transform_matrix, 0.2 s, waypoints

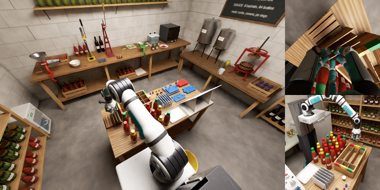R 689 121 159, 0 0 -100, -2 -100 0, 20, tips 0 -18 147, 18 -6 147, 11 14 146, -11 15 147, -17 -6 147. Base. Camera 15 150 1010, 61 -33 -72, -47 -88 0
matrix: 1.000 -0.019 0.001 0.689 -0.019 -1.000 -0.004 0.121 0.001 0.004 -1.000 0.159; gripper: 0.020; thumb: 0.000 -0.018 0.147; index: 0.018 -0.006 0.147; middle: 0.011 0.014 0.146; ring: -0.011 0.015 0.147; little: -0.017 -0.006 0.147
base: 0.000 0.000 0.000

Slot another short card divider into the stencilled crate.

matrix: 1.000 -0.020 0.001 0.686 -0.020 -1.000 0.000 0.142 0.001 -0.001 -1.000 0.148; gripper: 0.021; index: 0.017 -0.006 0.147; middle: 0.011 0.015 0.147; little: -0.018 -0.005 0.147
